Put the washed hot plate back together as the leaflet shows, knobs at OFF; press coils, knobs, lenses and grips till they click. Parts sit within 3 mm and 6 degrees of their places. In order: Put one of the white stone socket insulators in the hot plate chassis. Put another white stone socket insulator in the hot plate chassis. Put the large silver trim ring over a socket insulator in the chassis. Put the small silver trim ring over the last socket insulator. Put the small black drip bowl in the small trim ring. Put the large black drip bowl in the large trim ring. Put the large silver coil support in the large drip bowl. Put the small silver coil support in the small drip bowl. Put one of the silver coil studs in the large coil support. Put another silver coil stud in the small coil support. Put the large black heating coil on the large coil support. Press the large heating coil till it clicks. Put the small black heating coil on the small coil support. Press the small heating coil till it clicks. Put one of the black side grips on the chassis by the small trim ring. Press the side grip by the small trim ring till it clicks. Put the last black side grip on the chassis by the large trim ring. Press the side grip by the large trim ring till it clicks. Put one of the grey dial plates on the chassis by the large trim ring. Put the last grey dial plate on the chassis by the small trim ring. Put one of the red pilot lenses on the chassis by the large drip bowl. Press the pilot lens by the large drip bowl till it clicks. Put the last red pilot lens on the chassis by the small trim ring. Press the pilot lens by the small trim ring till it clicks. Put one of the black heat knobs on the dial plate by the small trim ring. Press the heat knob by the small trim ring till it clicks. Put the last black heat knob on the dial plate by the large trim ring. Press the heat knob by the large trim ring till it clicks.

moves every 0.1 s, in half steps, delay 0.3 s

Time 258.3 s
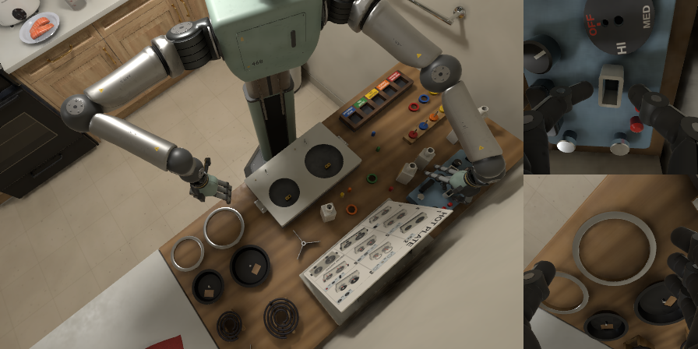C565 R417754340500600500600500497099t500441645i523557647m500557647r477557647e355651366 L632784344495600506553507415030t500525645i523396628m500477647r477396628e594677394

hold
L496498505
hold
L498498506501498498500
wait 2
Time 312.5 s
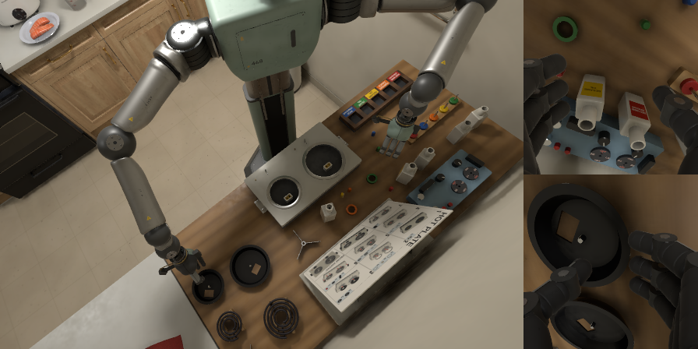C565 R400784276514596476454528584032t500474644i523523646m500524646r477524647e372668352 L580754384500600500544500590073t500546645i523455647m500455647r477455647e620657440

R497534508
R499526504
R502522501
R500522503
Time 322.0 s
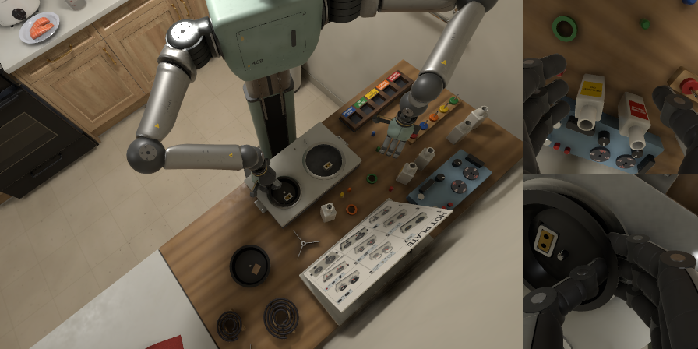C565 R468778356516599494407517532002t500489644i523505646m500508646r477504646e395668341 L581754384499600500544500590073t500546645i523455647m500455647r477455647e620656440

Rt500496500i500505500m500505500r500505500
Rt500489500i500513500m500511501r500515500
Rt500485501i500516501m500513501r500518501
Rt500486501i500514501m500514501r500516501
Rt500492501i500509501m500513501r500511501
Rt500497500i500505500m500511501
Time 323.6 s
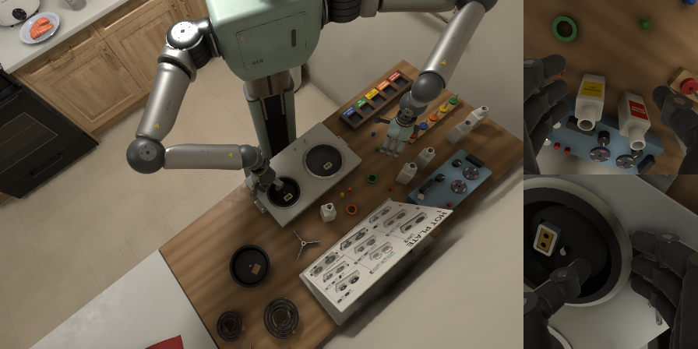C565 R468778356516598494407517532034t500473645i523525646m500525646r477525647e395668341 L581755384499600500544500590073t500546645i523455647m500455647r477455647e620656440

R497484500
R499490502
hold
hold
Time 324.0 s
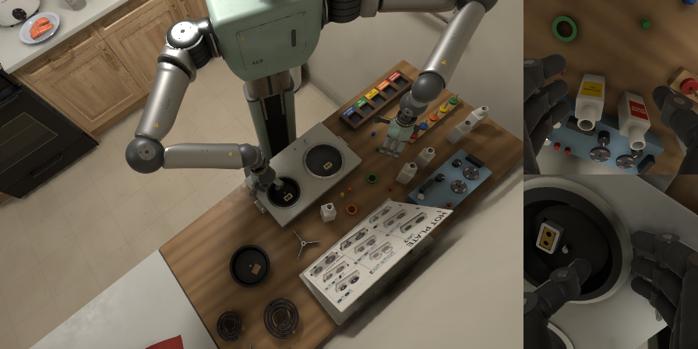C565 R468776356516598494407517532034t500473645i523525646m500525646r477525647e395666341 L581754384499600500544500590073t500546645i523455647m500455647r477455647e620656440

hold
R487484472499522502500t500501500r500499500
R475472442499542502500t500507498i500496499m500497499r500496499
R463484418497556500500t500501500i500499500m500499500r500499500
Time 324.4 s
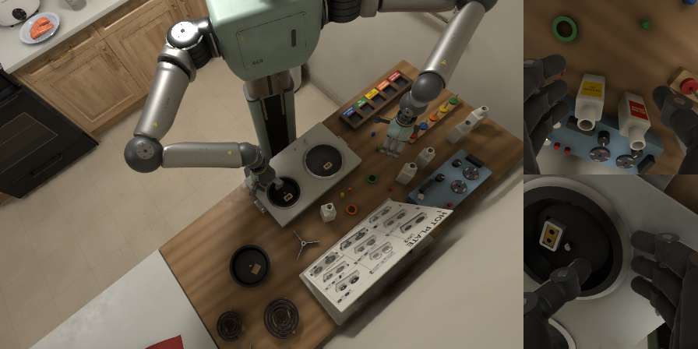C565 R468775356516598494407517532034t500473645i523525646m500525646r477525647e395666341 L581755384499600500544500590073t500546645i523455647m500455647r477455647e620656440

R456504407497560500500t500508498i500496499m500496499r500496499e477494510
R455514401496562499500t500498502i500501501m500500501r500501501e484500508
R457514400494562498500t500497502
R457514400492564497500t500496502
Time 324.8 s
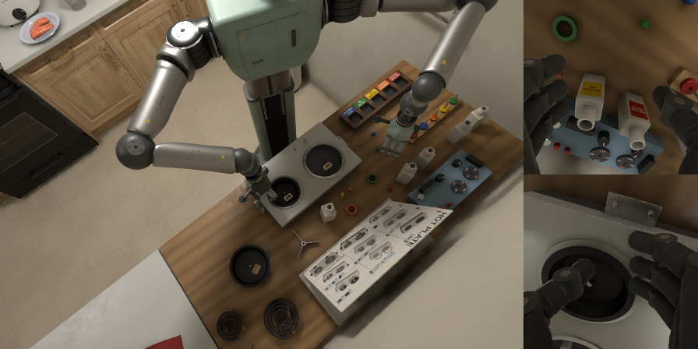C565 R462772342512598488422517560030t500477644i523523646m500524646r477523646e390664342 L581755384499600500544500590073t500546645i523455647m500455647r477455647e620656440

R455514401494562495500t500498500
R457514405492560494500
R461516408491558493500
R471528434492544494500
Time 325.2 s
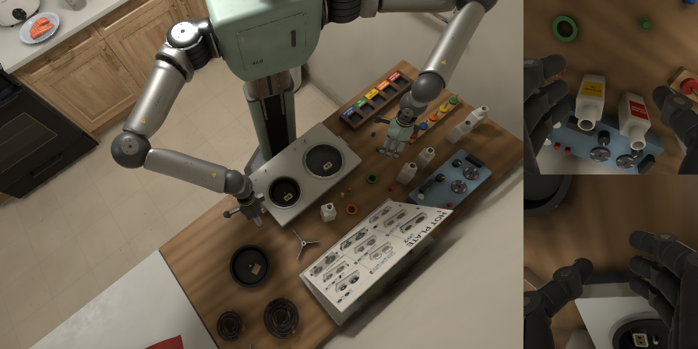C565 R452776317506598479463522590031t500475645i523524647m500524647r477524647e385665344 L581754384499600500544500590073t500546645i523455647m500455647r477455647e620657440

R483538464495530496500
R491528485496516499500
hold
hold
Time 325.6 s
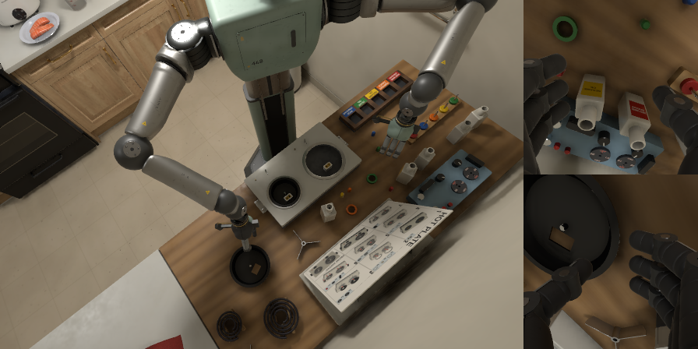C565 R445782302502596473496527596032t500475645i523524647m500524647r477524647e386670344 L580754384500600500544500590073t500546645i523455647m500455647r477455647e620657440

hold
hold
hold
R500516497500502500500
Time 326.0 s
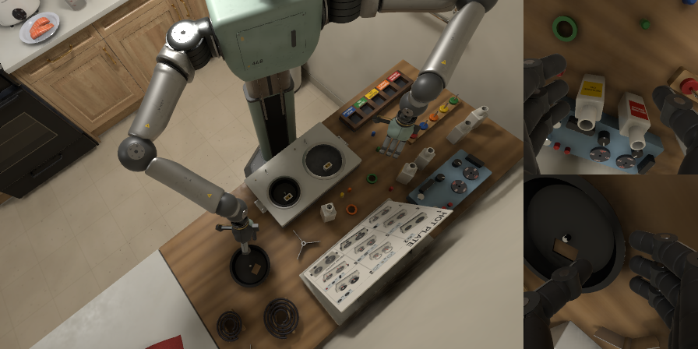C565 R445783301501596472498528596032t500475645i523524647m500524647r477524647e387671344 L581754384499600500544500590073t500546645i523455647m500455647r477455647e620657440

R501534496500504500500e523514493
R500536497e522516495
R498526499
R498524503
R498524503
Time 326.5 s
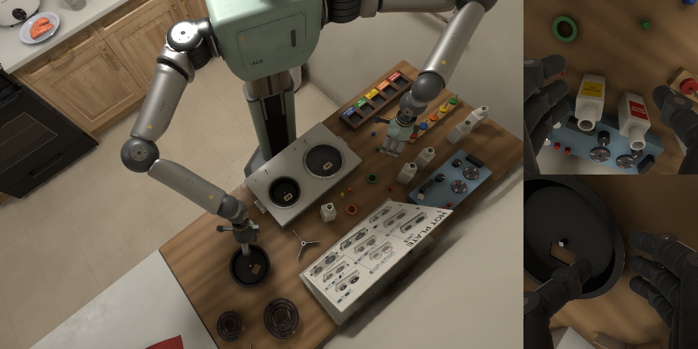C565 R445787301501596472500528596032t500475645i523524647m500524647r477524647e389673344 L580754384500600500544500590073t500546645i523455647m500455647r477455647e620657440

hold
R499504502
hold
hold
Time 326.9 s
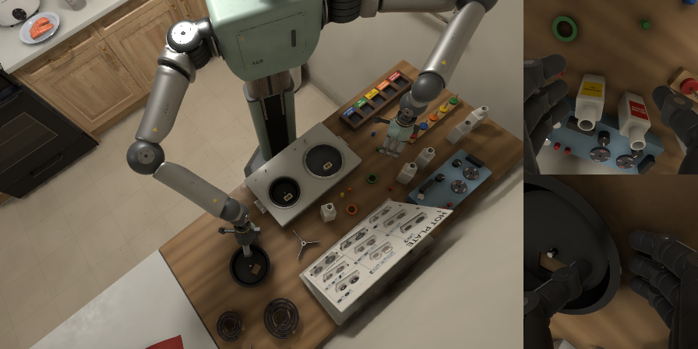C565 R445794300501596472500528596032t500475645i523524647m500524647r477524647e391676344 L580754384499600500544500590073t500546645i523455647m500455647r477455647e620656440

Rt500502500i500498500m500498500r500497500
Rt500505500i500494500m500495500r500494500
Rm500495500
Rt500505500i500494500m500494500r500494500
Rt500505500i500494500m500494500r500494500
Rt500505500i500494500m500494500r500494500
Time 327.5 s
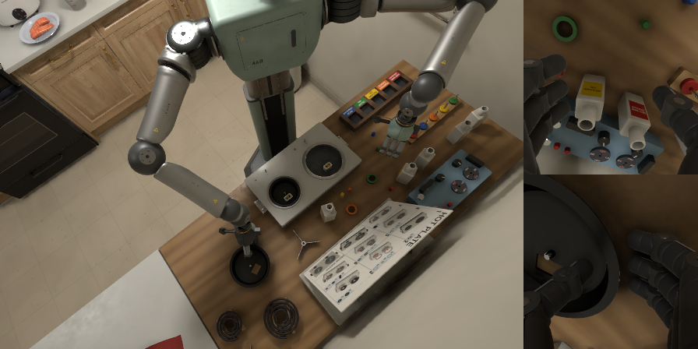C565 R446794300501596472500528596026t500477645i523521647m500521647r477520647e391676344 L581754384499600500544500590073t500546645i523455647m500455647r477455647e620656440

Rt500505500i500494500m500494500r500494500
Rt500505500i500494500m500494500r500494500
Rt500505500i500494500m500494500r500494500
Rt500505500i500494499m500494499r500493499
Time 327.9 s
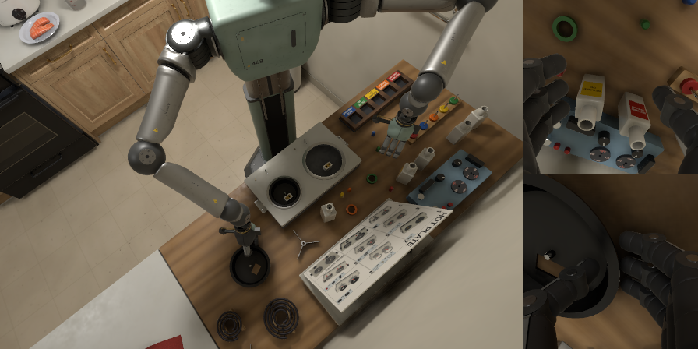C565 R446794300501596472500528596014t500483645i523514647m500514647r477514647e391676344 L581754384499600500544500590073t500546645i523455647m500455647r477455647e620656440

Rt500505500i500494499m500494499
Rt500505500i500496500m500499500
Rt500505498i500498499m500497499r500497499
Rt500516491i500492496m500491495r500491496
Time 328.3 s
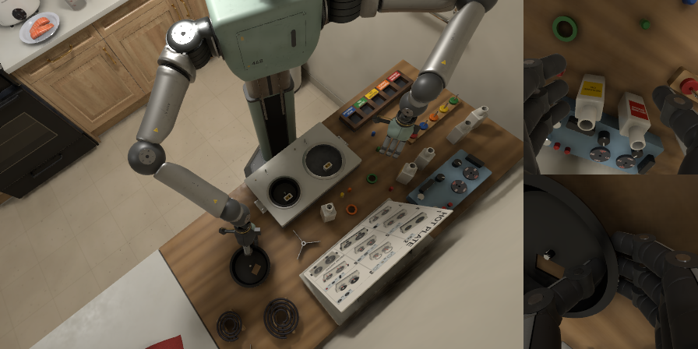C565 R446794300501596472500528596004t500487645i523508647m500509647r477507647e391676344 L581754384499600500544500590073t500546645i523455647m500455647r477455647e620656440

Rt500526484i500487493m500484492r500486493
Rt500527482i500485492m500483491r500485492
Rm500483492
hold
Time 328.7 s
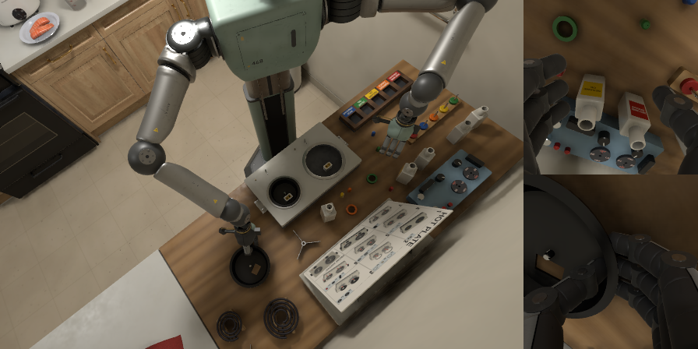C565 R446794300501596472500528596000t500491644i523505646m500507646r477504646e391676344 L581754384499600500544500590073t500546645i523455647m500455647r477455647e620656440

Rt500526484
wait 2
R499488502
R500476503500502500500
R508458506500512500500
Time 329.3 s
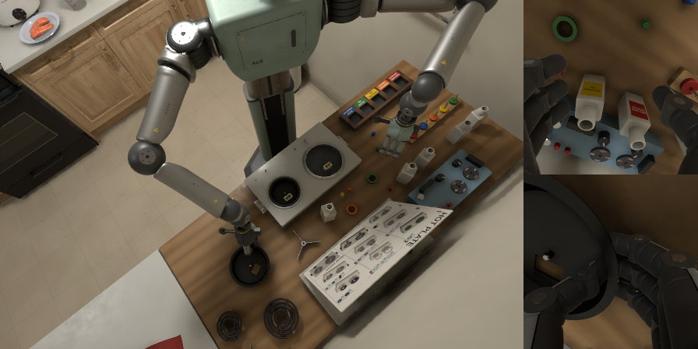C565 R446794300501596472500528596000t500491644i523505646m500507646r477503645e391676344 L581754384499600500544500590073t500546645i523455647m500455647r477455647e620656440

R522442515500524500500
R546440526503540500500
R569450542504554501500
R581456549504560501500e593502476
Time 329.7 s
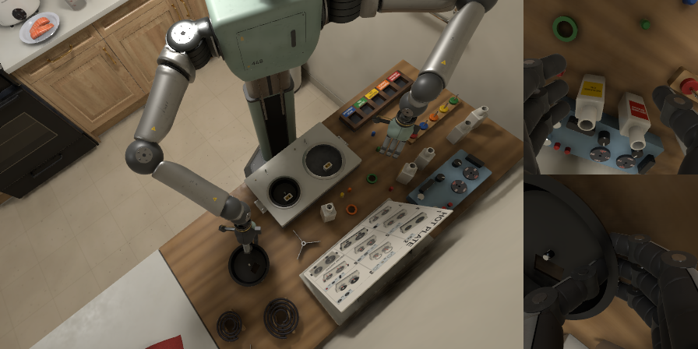C565 R447788301499596473506527596000t500491644i523505646m500507646r477503645e390674343 L580754384500600500544500590073t500546645i523455647m500455647r477455647e620656440

R584456548504560498500e601490478
R583456547504560498500e604468480
R580456550504562498500e611456485
R577456548504564498500e607450493
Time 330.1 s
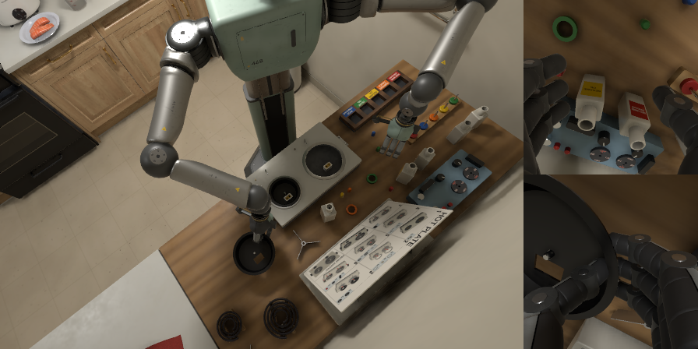C565 R461777310490597478542524587000t500491644i523505646m500507646r477503645e402673340 L581755384500600500544500590073t500546645i523455647m500455647r477455647e620656440

R578454549502564497500e607446500
R577456548502562497500e595446509
R578456546502562497500e591446513
R575456547502562497500e582452519
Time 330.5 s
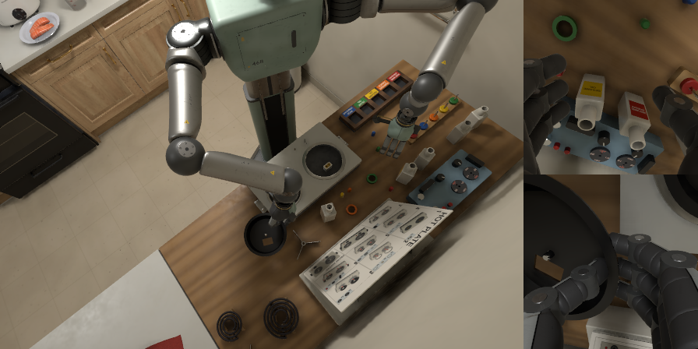C565 R479768320483598487577521560000t500491644i523505646m500507646r477503645e424664336 L581755384500600500544500590073t500546645i523455647m500455647r477455647e620657440

R574456545502560497500e574452523
R565462541502552497500e561462523
R551468532500542497500i500484492m500482492r500487494
R528482519500526497500
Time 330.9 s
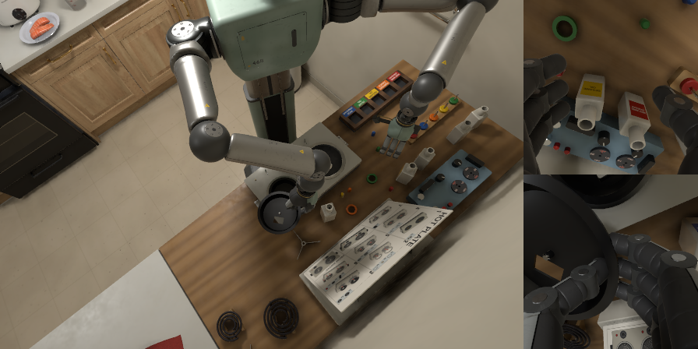C565 R496759330482598497596518520000t500491644i523505646m500507646r477503645e443653339 L581755384499600500544500590073t500546645i523455647m500455647r477455647e620656440

R507494508
hold
hold
hold
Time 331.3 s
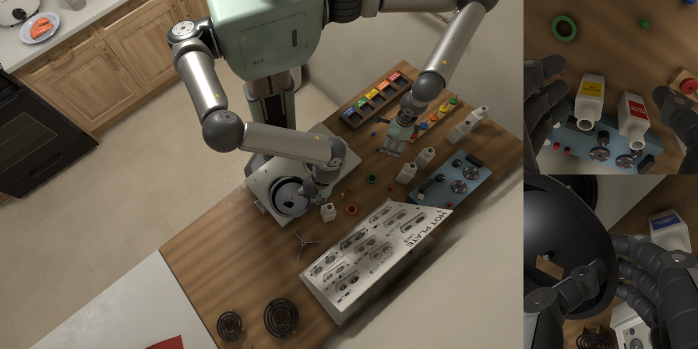C565 R506754336484599502599516495000t500491644i523505646m500507646r477503646e452648343 L581755384499600500544500590073t500546645i523455647m500455647r477455647e620657440

hold
B500499502
B499496508
B497491516
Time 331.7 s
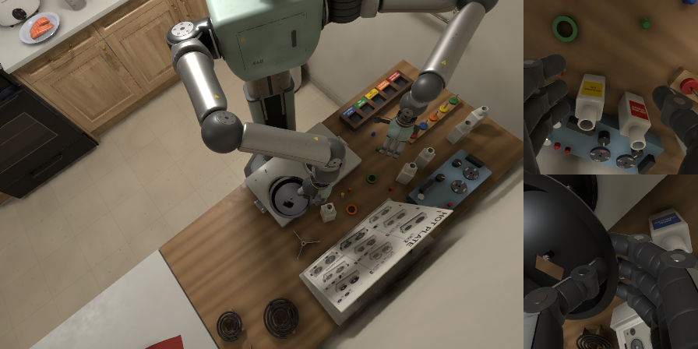C565 R506754336484599502599516495000t500491644i523505646m500507646r477503646e452648342 L581754384499600500544500590073t500546645i523455647m500455647r477455647e620657440

B496486525
B494482533
B493478541
B492474548
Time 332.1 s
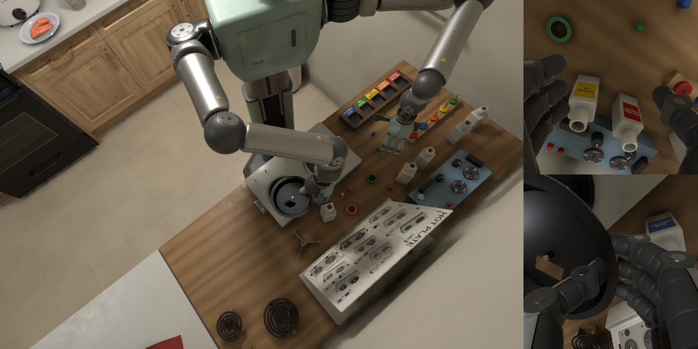C565 R508754337484599501599516500000t500491644i523505646m500507646r477503646e453648342 L581755389499600500540500592073t500546645i523455647m500455647r477455647e617657447

B491470556
B490467561
B490464567
B490462571
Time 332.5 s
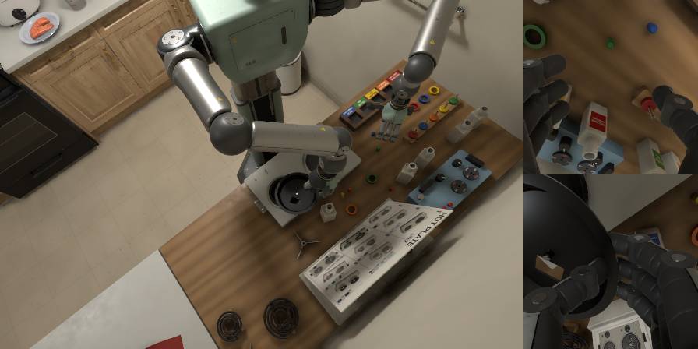C565 R513754344484599499598516514000t500491644i523505646m500507646r477503646e458648340 L577754405499600500527500596073t500546645i523455647m500455647r477455647e605657467

B489458578
B488457579
B488456581
B488456582
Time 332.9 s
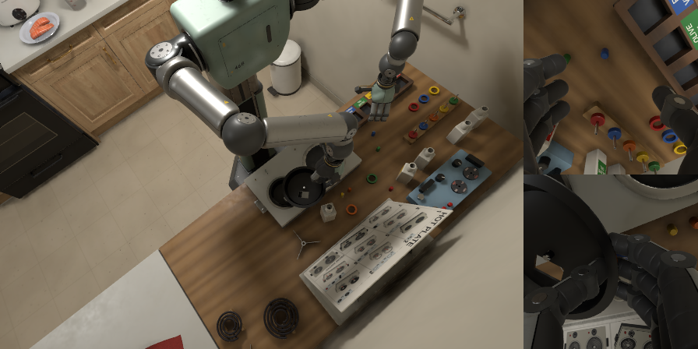C565 R519754354485599496593516534000t500491644i523504646m500507646r477503646e466648339 L569755428499600500506500600073t500546645i523455647m500455647r477455647e583657495

B488456582
B488456582
B488456582
B489459576
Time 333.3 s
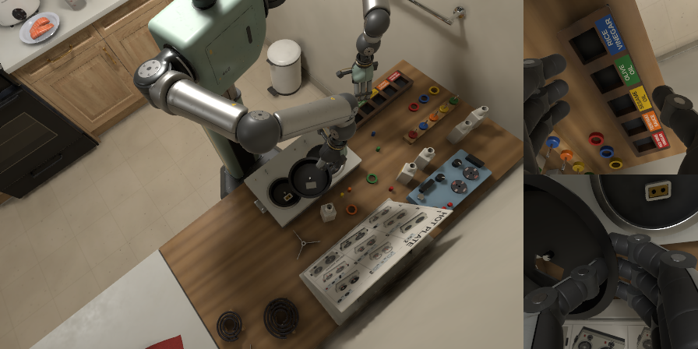C565 R522754367486599492581516556000t500491644i523504646m500507646r477503646e475648340 L552754451500600500481500598073t500546645i523455647m500455647r477455647e550657519

B489460575
B490463570
B490465564
B491468560
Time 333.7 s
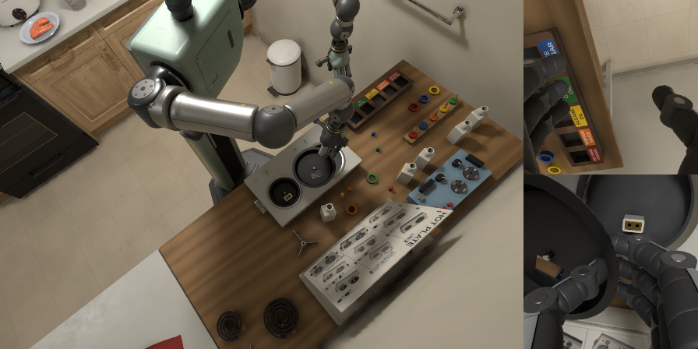C565 R523754379488599489568516572000t500491644i523504646m500507646r477503646e482648342 L535755467500600500461500592073t500546645i523455647m500455647r477455647e523657532

B492472553
B492476546
B493480538
B495484530
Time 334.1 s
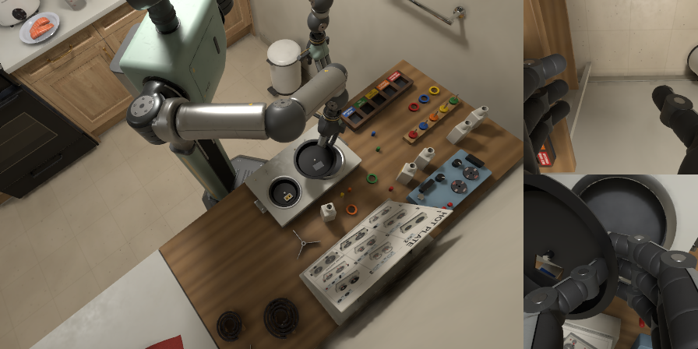C565 R521754390491599487552516584000t500491644i523504646m500507646r477503646e489648347 L515754479500600500443500582073t500546645i523455647m500455647r477455647e485657541

B497489521
B498494512
hold
hold
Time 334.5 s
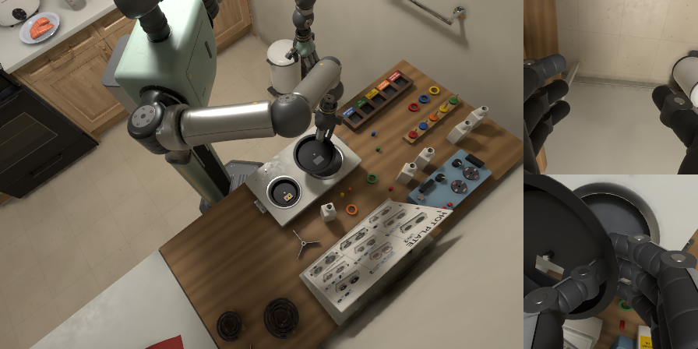C565 R519754395492599486544516588000t500491644i523504646m500507646r477503646e491648349 L505754483500600499436500577073t500546645i523455647m500455647r477455647e471657542

Rt500525485m500481491
hold
hold
R518536506500498500500
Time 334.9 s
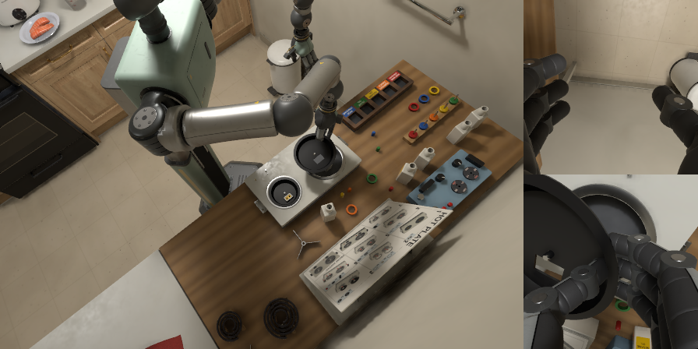C565 R519754396492599486543516589000t500491644i523504646m500507646r477503646e492648349 L504755484500600499435500576073t500546645i523455647m500455647r477455647e468657542

R542572515
R544580519500498500500
R536562516498496499500
R519536508
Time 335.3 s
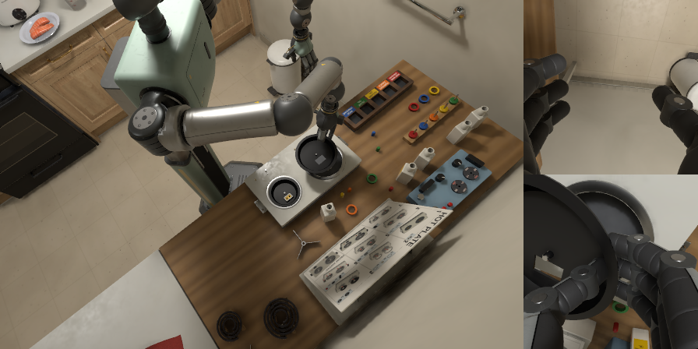C565 R524762398492599486542516589000t500491644i523504646m500507646r477503646e493654355 L504754484500600500435500576073t500546645i523455647m500455647r477455647e468657542

hold
hold
hold
hold
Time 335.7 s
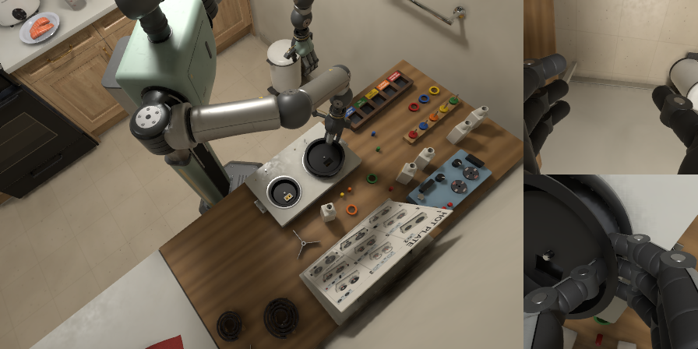C565 R529771400492599485540517590000t500491644i523504646m500507646r477503646e492662362 L504755484500600499435500576073t500546645i523455647m500455647r477455647e468657542

hold
hold
R497498500
hold
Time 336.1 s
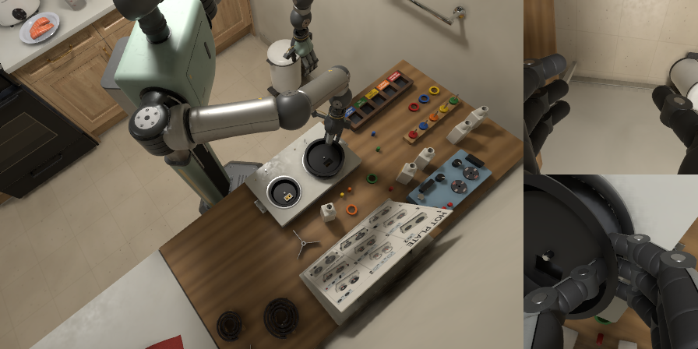C565 R529771400492599485541516590000t500491644i523504646m500507646r477503646e492661362 L504754484500600500435500576073t500546645i523455647m500455647r477455647e468657542

hold
hold
R497498498
R497500498500502500500
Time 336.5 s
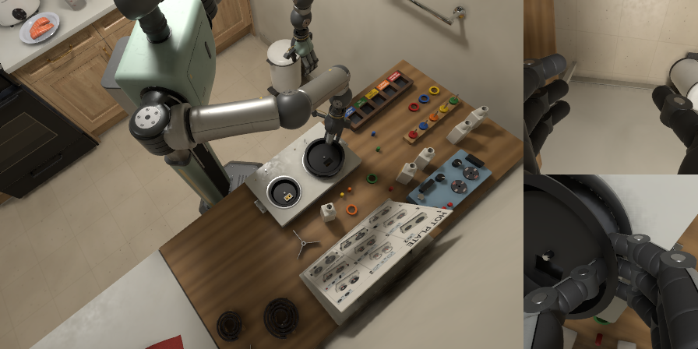C565 R529771400493599485541516590000t500491644i523504646m500507646r477503646e492662362 L504755484500600500435500576073t500546645i523455647m500455647r477455647e468657542

R497504498
R500508497500504500500
R500510497
R497510498500502500500
R497514498
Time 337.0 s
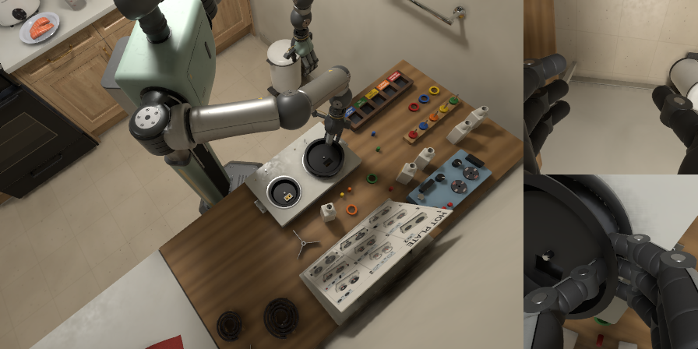C565 R529771400492599486541516590000t500491644i523504646m500507646r477503646e492662362 L504755484500600499435500576073t500546645i523455647m500455647r477455647e468657542

R497518498
R496520499
R498514499
hold
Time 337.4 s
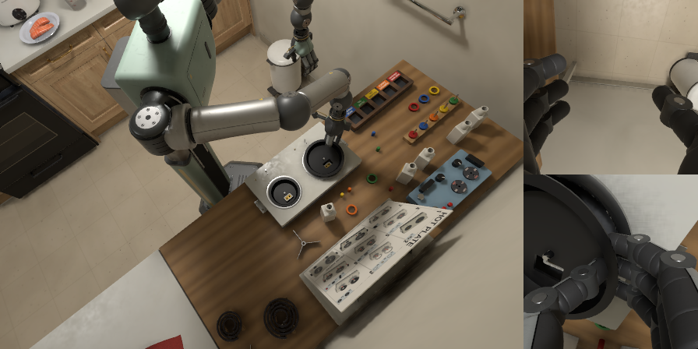C565 R529774400492599486543516589000t500491644i523504646m500507646r477503646e492664363 L504755484500600500435500576073t500546645i523455647m500455647r477455647e468657542

hold
hold
hold
hold
